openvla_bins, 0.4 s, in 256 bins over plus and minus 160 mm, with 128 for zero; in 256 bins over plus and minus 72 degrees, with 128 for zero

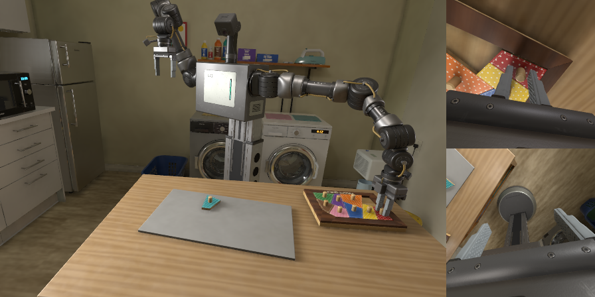R -273 -352 1215, -4 95 32, -75 -25 62, 110. L 593 230 960, -5 94 33, 16 33 -93, 27. Base. Camera 543, 5 -95 -32

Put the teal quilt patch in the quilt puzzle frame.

128 128 128 128 128 128 255 128 120 125 128 128 128 64 128 128 128
